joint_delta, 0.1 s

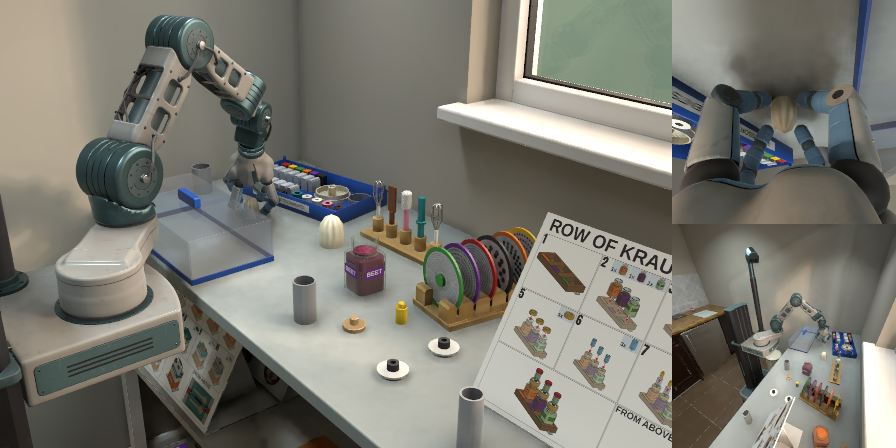R joints -52 33 33 104 -17 27 -82, 559 369 28, 14 33 -94, -39 89 25, 52, tips 0 -35 157, 36 0 157, 0 35 157, -35 0 157. Torso joints 587. Base. Camera -302 -1128 701, 55 74 -39, 80 -60 -1

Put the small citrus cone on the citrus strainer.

R499500499501500500500499t500502500i498500500m500498500r503500500 B500500500
